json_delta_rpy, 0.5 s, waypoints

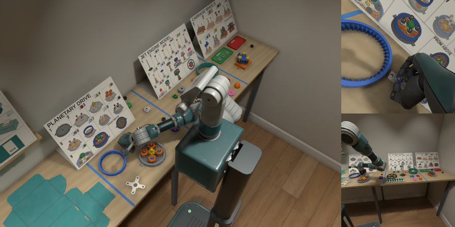R 494 -8 1, -1 1 -100, 100 2 -1, 6, tips 18 33 106, 18 65 107, 6 43 66, -9 40 59, -21 40 53. Base. Camera -150 525 1351, 34 -51 -79, -83 -56 0

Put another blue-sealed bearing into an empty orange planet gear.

{"arm": {"position": {"x": -6.4, "y": -5.1, "z": 56.2}, "rotation": {"roll": 0.1, "pitch": 0.0, "yaw": 4.7}, "grip": 0.00, "thumb": {"thumb_x": 0.0, "thumb_y": 4.3, "thumb_z": -1.9}, "index": {"index_x": 1.0, "index_y": -4.9, "index_z": -1.4}, "middle": {"middle_x": 0.0, "middle_y": 1.0, "middle_z": -3.0}, "ring": {"ring_x": -0.6, "ring_y": 1.7, "ring_z": -2.3}, "little": {"little_x": -0.1, "little_y": 1.2, "little_z": -2.0}}, "base": {"forward": 0.0, "left": -0.1, "turn_left": 0.0}}
